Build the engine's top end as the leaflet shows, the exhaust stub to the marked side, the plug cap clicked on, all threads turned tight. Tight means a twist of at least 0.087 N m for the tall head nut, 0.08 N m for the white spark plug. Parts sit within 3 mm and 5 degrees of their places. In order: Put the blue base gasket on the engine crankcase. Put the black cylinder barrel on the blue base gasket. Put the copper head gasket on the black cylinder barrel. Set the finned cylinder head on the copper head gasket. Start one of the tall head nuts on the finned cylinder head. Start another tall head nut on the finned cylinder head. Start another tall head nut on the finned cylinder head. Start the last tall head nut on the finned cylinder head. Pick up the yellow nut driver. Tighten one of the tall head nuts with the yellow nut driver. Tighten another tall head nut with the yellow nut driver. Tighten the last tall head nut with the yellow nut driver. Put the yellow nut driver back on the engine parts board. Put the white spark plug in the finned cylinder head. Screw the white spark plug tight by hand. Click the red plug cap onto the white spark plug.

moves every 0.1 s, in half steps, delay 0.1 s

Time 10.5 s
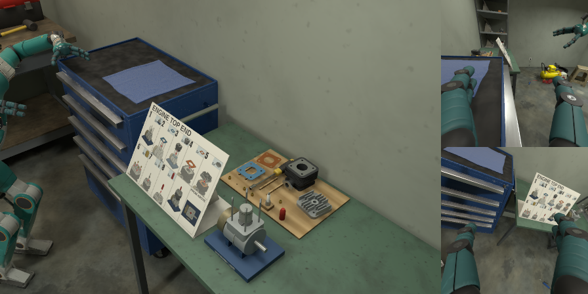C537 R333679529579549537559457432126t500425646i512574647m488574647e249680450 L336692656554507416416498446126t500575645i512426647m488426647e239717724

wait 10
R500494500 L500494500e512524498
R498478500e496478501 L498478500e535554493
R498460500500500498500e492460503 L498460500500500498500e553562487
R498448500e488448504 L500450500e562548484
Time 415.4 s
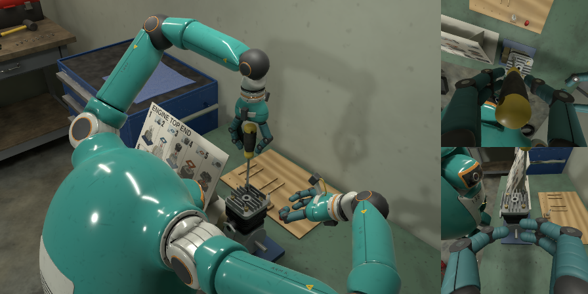C537 R544685427442556559571500570015t500483629i512516630m488516631e550644323 L520666460500600499586500449031t500525645i512476646m488476646e460604506

L500500500499388498500
L499500502499388498500e481468467
L499498502498388499500
L500498500498388499500e490482476
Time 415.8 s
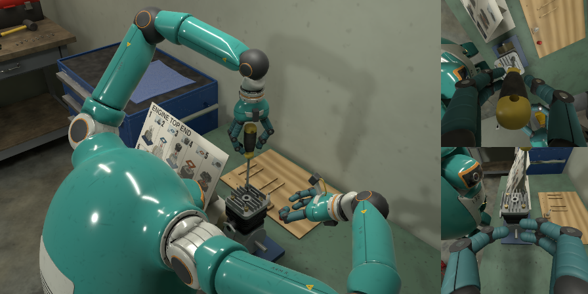C537 R544685427442556559571500570015t500483629i512516630m488516631e550644323 L520666460500600500595500530031t500525645i512476646m488476646e456597500

L500500500498388499500e497492491
L499500502498388499500t500497500i500503500m500503500e497496495
L499500502500388500500t500496500i500504500m500504500e498498499
L498502499500388500500i500504500e501502502
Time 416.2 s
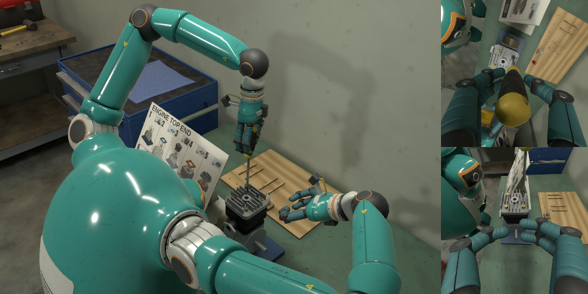C537 R544685427442556559571500570015t500483629i512516630m488516631e550644323 L520666461500600500542500591029t500523645i512478646m488478646e454594497

L501500498498388499500t500496500i500504500m500504500e499500502
L500500500498394499500t500496500i500504500m500504500
L500500500498434499500i500504500
L498500499500484500500t500497499i500502499m500502499
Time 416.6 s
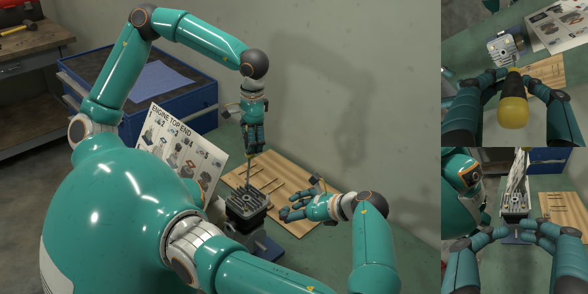C537 R544685427442556559571500570015t500483629i512516630m488516631e550645323 L519666460500600500467500594021t500520645i512482646m488481646e454593496

L500500500502544501500t500488495i500508497m500509497
L502500501502588501500t500480491i500515494m500515494
L501500502502608501500t500479490i500516494m500516494
L501500502502612501500t500479491i500517494m500517494
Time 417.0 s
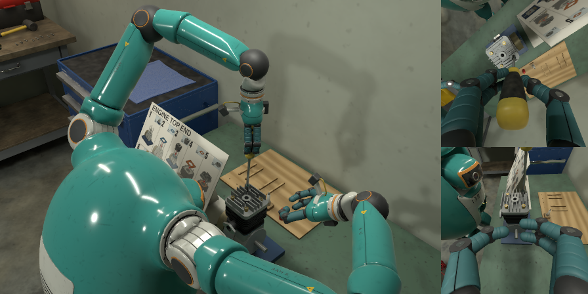C537 R544686427442556559571500570015t500483629i512516630m488516631e550645323 L520666460500600500506500600017t500517644i512483646m488483646e455595498

L500500500502612501500
L501500498501612502500i500516494
L502500501501612502500
L502500501502612501500
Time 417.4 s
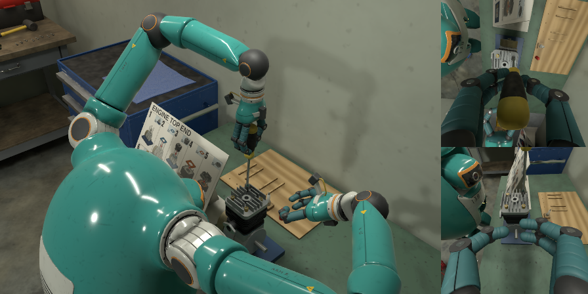C537 R544685427442556559571500570015t500483629i512516630m488516631e550645323 L520666460500600500578500563017t500517645i512484646m488483646e459602505

L500500500502614501500
L501500498502614501500
L501500498502612501500t500481491i500515494m500515494e511518512
L500500500502612501500
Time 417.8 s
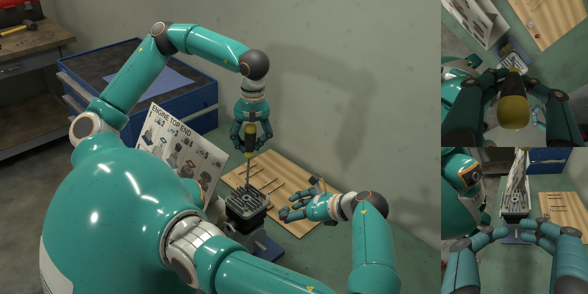C537 R544685427442556559571500570015t500483629i512516630m488516631e550645323 L520666460500600500599500484017t500517645i512484646m488483646e463610510

L498500499501612502500
L500502500501612502500e516528511
L500502500502612501500
L498500499502614501500
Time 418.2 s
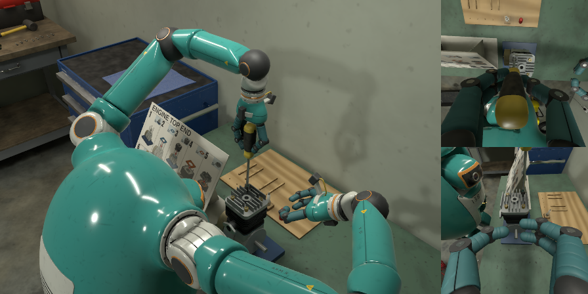C537 R544685427442556559571500570015t500483629i512516630m488516631e550644323 L520666460500600500555500417017t500517644i512483646m488483646e466615512

L498500499501614502500
L500502500501612502500
L500502500500612500500e512526508
L500500500500612500500e505510504
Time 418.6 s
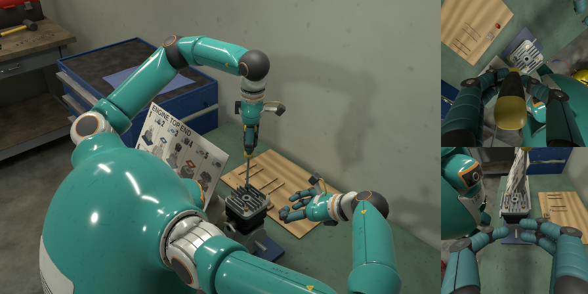C537 R544685427442556559571500570015t500483629i512516630m488516631e550644323 L519666460500600500475500403017t500517644i512483646m488483646e470622514

L499500502501612502500e502504501
L499500502501612502500e501498498
L500500500502614501500t500480491i500516494m500516494e500500500
L500500500502614501500e501504502
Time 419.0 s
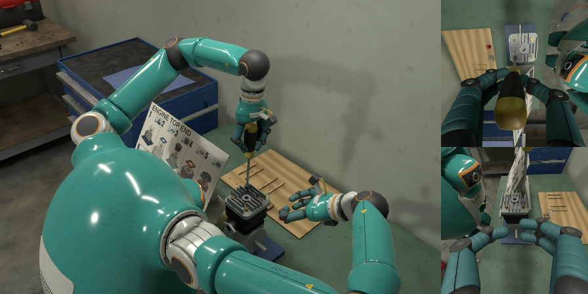C537 R544685427442556559571500570015t500483629i512516630m488516631e550644324 L519666460500600500412500453017t500517644i512483646m488483646e471623515

Re501506498 L500500500502612501500e498498501
L499500502499612502500e498498501
L499500502499614502500
L500500500501606502500
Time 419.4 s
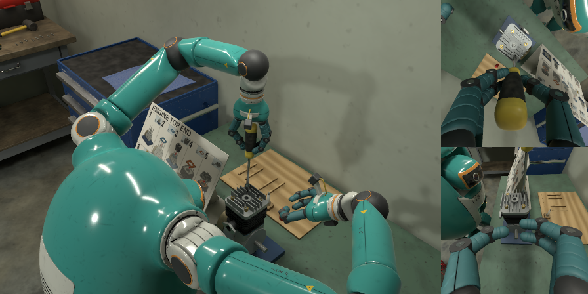C537 R544685427442556559571500570015t500483629i512516630m488516631e550644323 L519665460500600500406500534017t500517644i512483646m488483646e470623515

L502500501502566501500
L500500500500524500500t500481492
hold
hold
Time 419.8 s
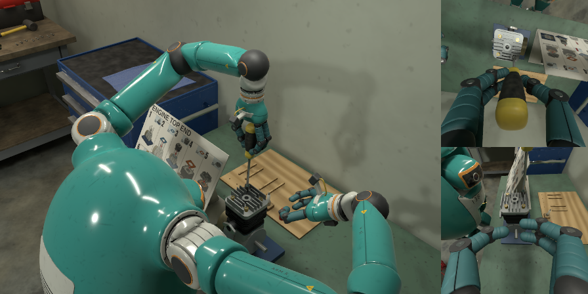C537 R544685427442556559571500570015t500483629i512516630m488516631e550644323 L519665460500600500427500568017t500517644i512483646m488483646e472627515

Lt500486494i500512496m500512496
L502500501500492500500t500495498i500504499m500504499
L500500500500452500500t500501500i500499500m500499500e490482497
L500500500501412498500t500502500i500498500m500498500
L499500498501392498500t500503500i500497500m500497500
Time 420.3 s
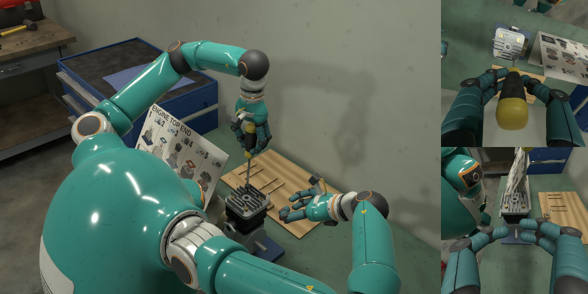C537 R544686427442556559571500570015t500483629i512516630m488516631e550644323 L519665460500600500418500557019t500518645i512483646m488482646e472625515

L501502498498388499500t500503500i500496500m500496500e485472495
L500500500498386499500t500503500
L500498500499386498500i500497500
L501498498499388498500t500502500e482468490
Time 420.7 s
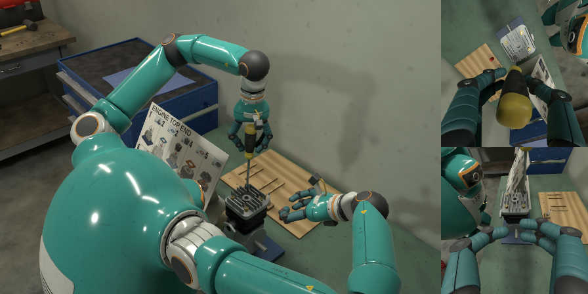C537 R544686427442556559571500570015t500483629i512516630m488516631e550644323 L519666460500600500401500489026t500522645i512479646m488478646e469619514

L501500498499388498500m500499500
L502498501499388498500t500502500i500499500
L500498500498388499500e482468484
L500498500498386499500
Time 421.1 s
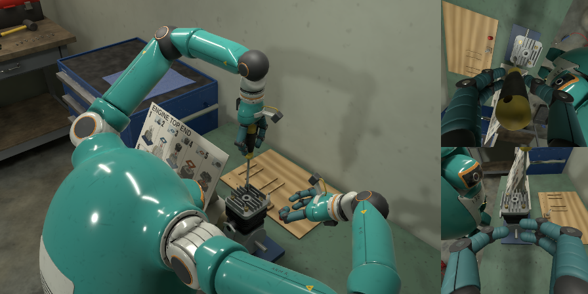C537 R544685427442556559571500570015t500483629i512516630m488516631e550644323 L519666460500600500450500414030t500524645i512477646m488477646e465613512

L502500501499386498500
L502500501499388498500e483468480
L500500500498388499500
L500498500498388499500
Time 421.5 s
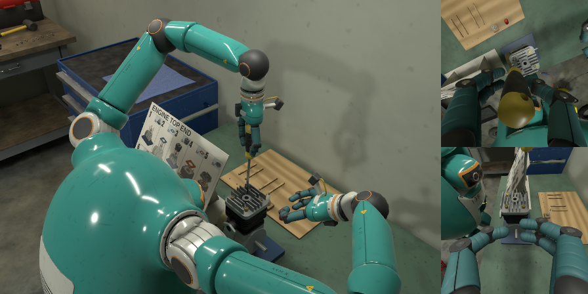C537 R544686427442556559571500570015t500483629i512516630m488516631e550645323 L520666460500600500531500405032t500525645i512476646m488476646e461606508

L500500500498388499500e483468472
L500498500500388500500
L500498500500388500500
L500500500498388499500e483470466
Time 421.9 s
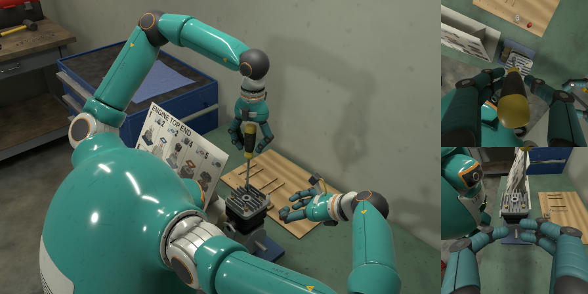C537 R544685427442556559571500570015t500483629i512516630m488516631e550645323 L520666460500600500591500458032t500525645i512476646m488476646e458599502

L500500500499388498500
L500500500499386498500e490486485
L500498500498386499500e498498499
L499500502498388499500e501502504
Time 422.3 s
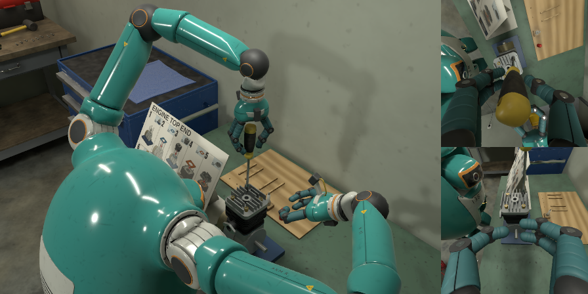C537 R544685427442556559571500570015t500483629i512516630m488516631e550644323 L520666460500600500592500540032t500525645i512476646m488476646e454594496

L499500502498388499500t500497500i500504500m500504500e499498498
L498502499498388499500e500500500
L498500499498388499500t500496500i500504500m500504500e501502502
L500498500498386499500t500496500i500504500m500504500
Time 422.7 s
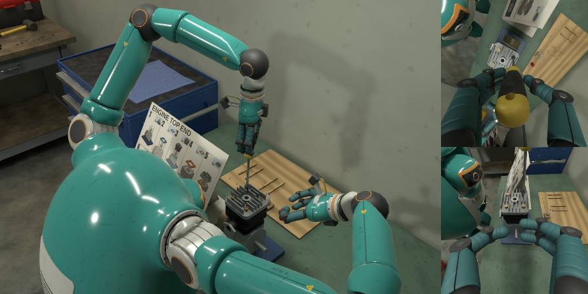C537 R544685427442556559571500570015t500483629i512516630m488516631e550644323 L520666460500600500533500595027t500523645i512479646m488479646e454594497

L500500500498394499500i500504500m500504500
L498498499500434500500i500503499m500502499
L500500500500484500500t500489496i500509497m500509497
L502500501500542500500t500480491i500515494m500515494
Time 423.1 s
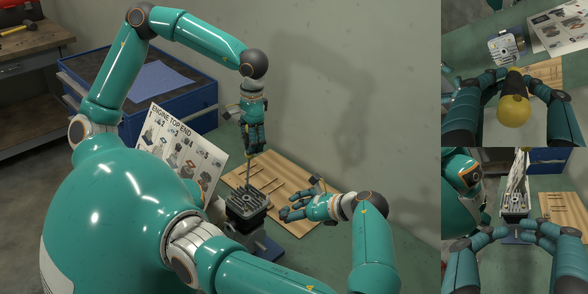C537 R544685427442556559571500570015t500483629i512516630m488516631e550644323 L519666460500600500464500593023t500521645i512481647m488481647e453591493

L501500502502588501500t500478490i500516493m500516494
L501500502502610501500t500478490i500517493m500517493
L500500500502614501500t500479491m500517494
L500500500502612501500i500517494
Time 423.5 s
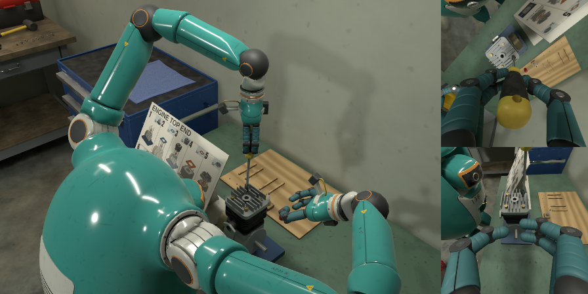C537 R544685427442556559571500570015t500483629i512516630m488516631e550644323 L520666460500600500516500599019t500519644i512483646m488483646e455596499

L502500501502612501500
L502500501502612501500
L502500501502612501500
L500502500502612501500
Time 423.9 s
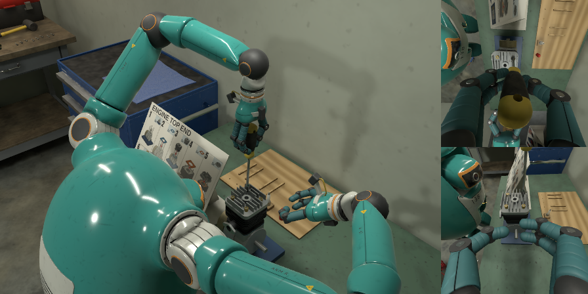C537 R544685427442556559571500570015t500483629i512516630m488516631e550644323 L520666460500600499584500555019t500519644i512483646m488483646e459603506

L501502498504612501500e518528516
L501502498504612501500
L501500498502612501500e512518510
L500500500499614502500
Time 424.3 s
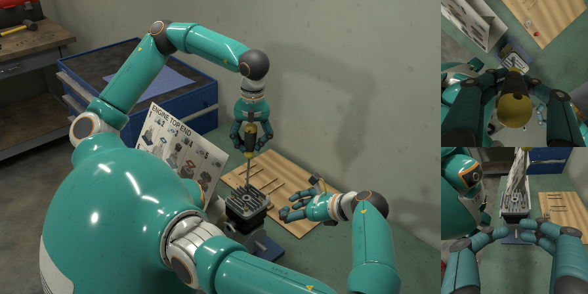C537 R544685427442556559571500570015t500483629i512516630m488516631e550644323 L520666460500600500597500475019t500519644i512483646m488483646e463610510

L498500499502614501500
L500500500502612501500e516526511
L500500500502612501500
L500502500501612502500
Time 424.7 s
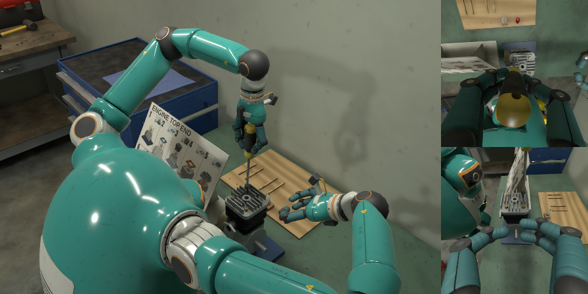C537 R544685427442556559571500570015t500483629i512516630m488516631e550644323 L520666460500600500547500412019t500519644i512483646m488483646e466615512

L498502499501612502500
L498502499499612502500e512526508
L500502500500614500500
L500502500502614501500e508514502
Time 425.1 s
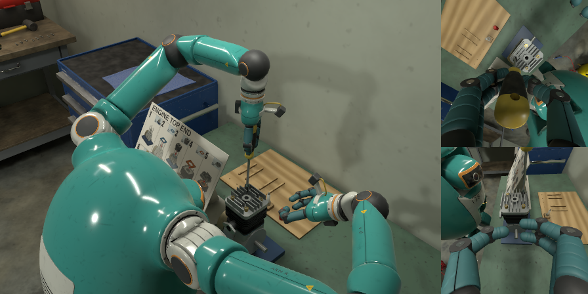C537 R544685427442556559571500570015t500483629i512516630m488516631e550644323 L519665460500600500467500406019t500519644i512483646m488483646e470621514

L500502500502612501500e504506501
L499502502501612502500e502504501
L499500502501612502500e498500501
L499500502502614501500e498498499
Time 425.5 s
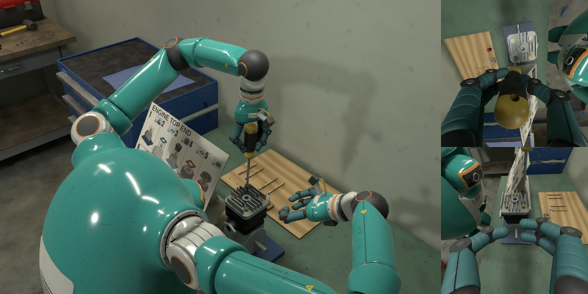C537 R544686427442556559571500570015t500483629i512516630m488516631e550644323 L519665460500600500408500462019t500519644i512483646m488483646e471624515

L500502500500614500500
L500502500499612502500
L501502502501604502500e514524502
L501502502502566501500
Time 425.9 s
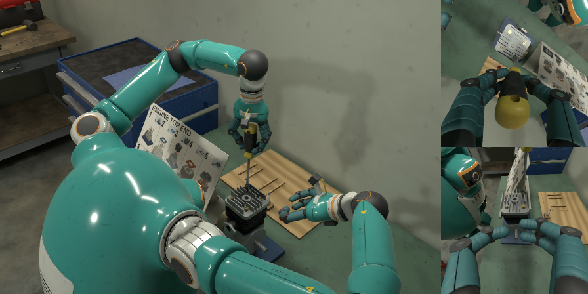C537 R544685427442556559571500570015t500483629i512516630m488516631e550645323 L519665460500600500410500543019t500519644i512483646m488483646e472626515

L500502500502526501500
hold
hold
Lt500484494i500513496m500512496
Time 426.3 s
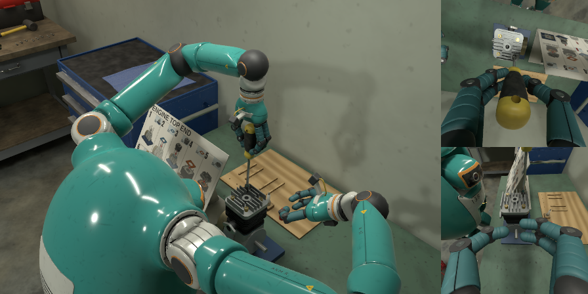C537 R544685427442556559571500570015t500483629i512516630m488516631e550644323 L519665460501600500426500568019t500519644i512483646m488483646e473628515

L500502500499490502500t500494498i500505499m500504499
L500502500500452500500t500501500i500499500m500499500
L500502500500410500500t500502500i500498500m500498500
L498502499498390499500t500503500i500497500m500497500e484470497
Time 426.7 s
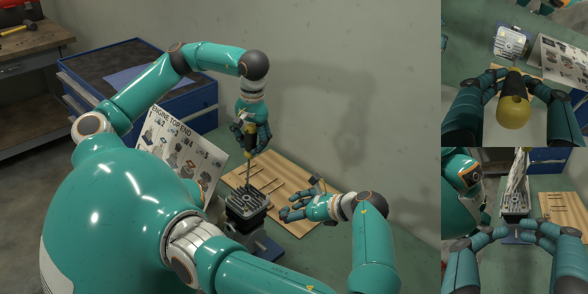C537 R544686427442556559571500570015t500483629i512516630m488516631e550644323 L519665460500600500413500549022t500521645i512482646m488482646e473627515

L500500500499386498500i500497500m500497500
L500498500499386498500t500502500
L501498498499386498500
L501500498498388499500i500498500m500498500e483466489
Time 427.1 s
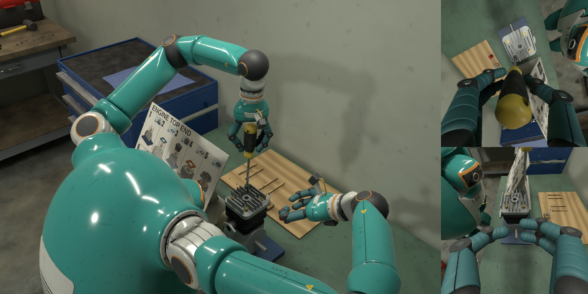C537 R544685427442556559571500570015t500483629i512516630m488516631e550644323 L519666460500600500402500478027t500523645i512479646m488479646e469621515

L501498498498388499500
L500498500501388498500t500501500i500498500m500498500
L500500500501388498500
L500500500499388498500t500501501e481468486
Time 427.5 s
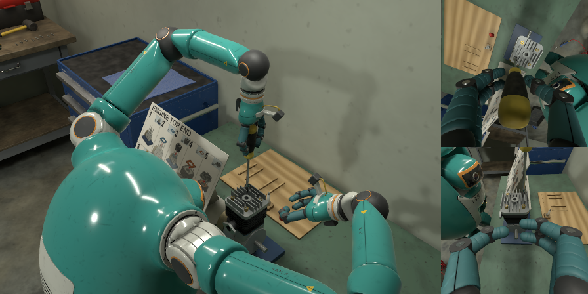C537 R544685427442556559571500570015t500483629i512516630m488516631e550645323 L519666460500600500459500409030t500524645i512477646m488477646e466614512

L502500501499386498500
L502498501498386499500
L502498501498388499500e481470480
L500498500499388498500
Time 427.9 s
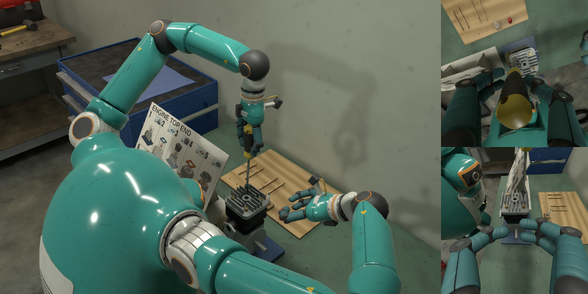C537 R544686427442556559571500570015t500483629i512516630m488516631e550645323 L520666460500600500531500405032t500525646i512476647m488476646e463608509

L500500500499388498500
L500500500498388499500e481468473
L500498500498388499500
L500498500499388498500
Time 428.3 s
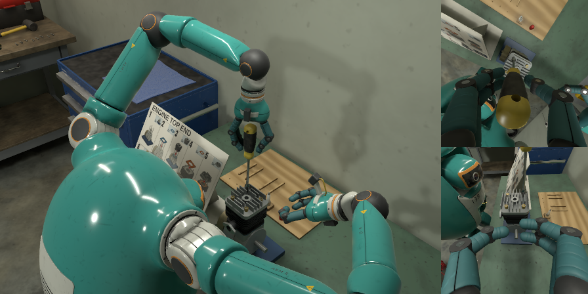C537 R544686427442556559571500570015t500483629i512516630m488516631e550645323 L520666460500600500595500469032t500525646i512476647m488476646e459601504

L500500500498388499500
L500500500498388499500
L500500500498388499500e488480476
L498500499500388500500e493490488
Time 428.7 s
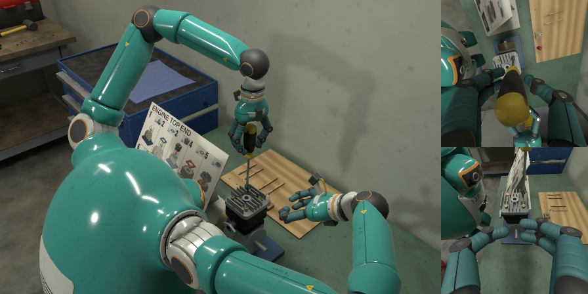C537 R544685427442556559571500570015t500483629i512516630m488516631e550644323 L520666460500600500587500549032t500525646i512476647m488476646e455595498

L499500502500388500500t500495500i500504500m500504500e499498498
L499500502498388499500t500494500i500505500m500505500e499500502
L500500500498388499500t500494500i500505500e499502504
L498500499498386499500t500494500i500505500m500505500e499500502
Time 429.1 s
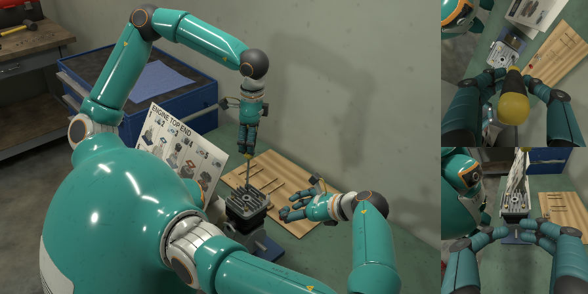C537 R544685427442556559571500570015t500483629i512516630m488516631e550645323 L520666460500600500523500597024t500520646i512480647m488480646e454594497

L498500499498394499500t500494500i500505500m500505500e497496495
L500498500500434500500t500498499i500501500m500501500
L500500500500476500500t500490495i500507497m500507497
Lt500482491i500514494m500513494
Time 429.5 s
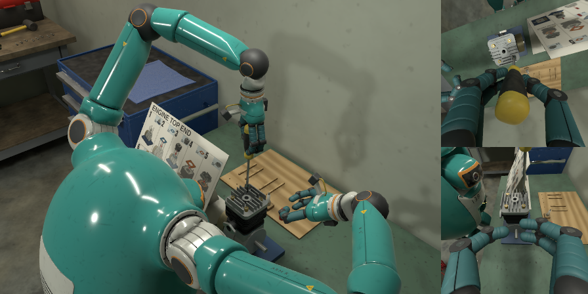C537 R544685427442556559571500570015t500483629i512516630m488516631e550644323 L519666460500600500463500593020t500518646i512481647m488481647e454593496

L500500500500502500500t500476488i500518492m500518492
Lt500478489m500517493
Lt500483493i500513495m500512496
Lt500485494i500512496m500511497
hold
L500498500500508500500
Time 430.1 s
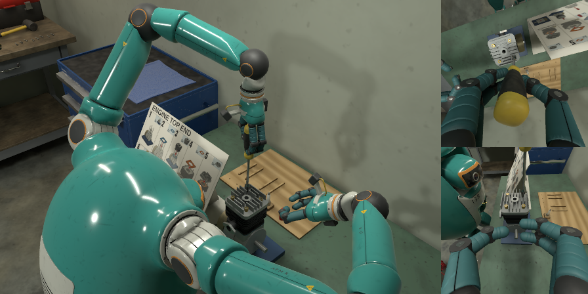C537 R544685427442556559571500570015t500483629i512516630m488516631e550644323 L519666460500600500464500593017t500516645i512482646m488483646e454593496

L500500500500546500500
L501500502502586501500
L501502502502604501500t500483493i500514495m500512495
L502500501502608501500t500481492i500515495m500514495
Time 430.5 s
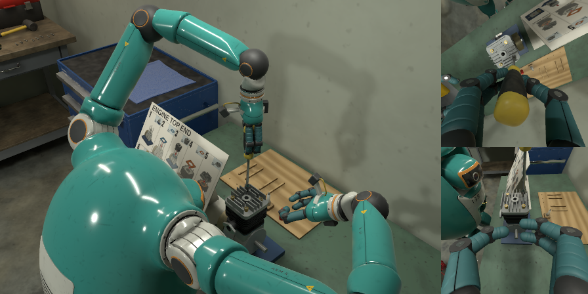C537 R544685427442556559571500570015t500483629i512516630m488516631e550644323 L519666460500600500495500600017t500517645i512482646m488483646e455596499

L500500500502610501500t500479490i500517494m500516494
L500500500502610501500t500478489i500518493
L500502500501610502500
L502502501501610502500
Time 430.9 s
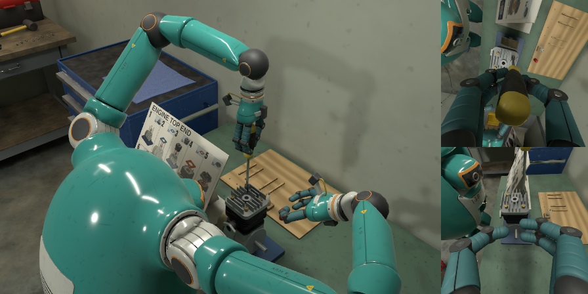C537 R544685427442556559571500570015t500483629i512516630m488516631e550644323 L520666460500600500569500572017t500516645i512482646m488483646e459603506

L502500499502610501500e516526515
L501500498502610501500
L499502498502610501500
L500502500502610501500
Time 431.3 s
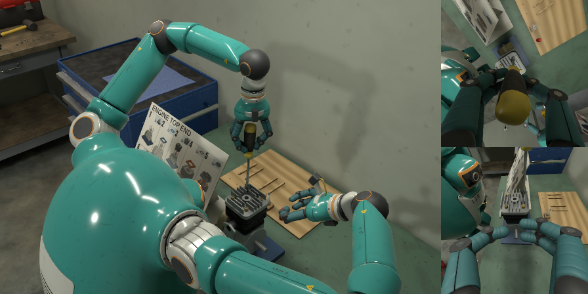C537 R544685427442556559571500570015t500483629i512516630m488516631e550644323 L520666460500600500600500499016t500516645i512482646m488483646e463609510

L500500500502610501500
L500500500502610501500
L500502500502610501500e514526510
L498502499501610502500
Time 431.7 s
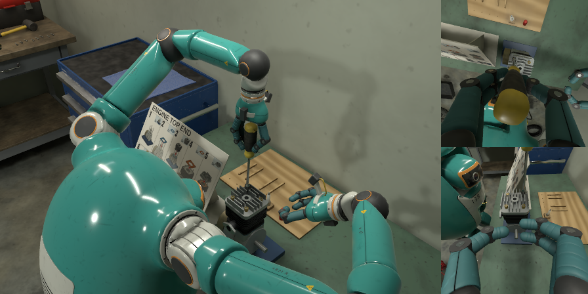C537 R544685427442556559571500570015t500483629i512516630m488516631e550644323 L520665460500600500568500427016t500516645i512482646m488483646e467616513

L498502499501612502500
L500502500500608500500
L500502500500592500500
L500502500501574502500e500502500
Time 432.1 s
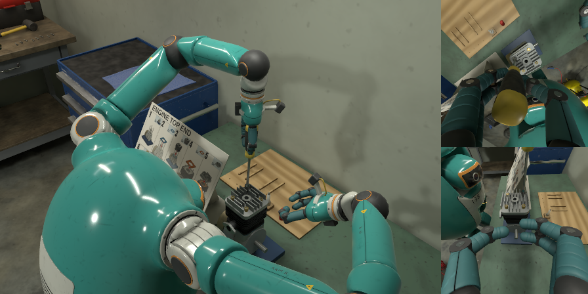C537 R544685427442556559571500570015t500483629i512516630m488516631e550644323 L520665460500600500494500400016t500516645i512482646m488483646e470622515

L500500500501566502500e495488496
L500500500500564500500
L499502502500564500500t500485494i500514495m500512496e503508503
L499502502500566500500t500486495i500513495e496494499
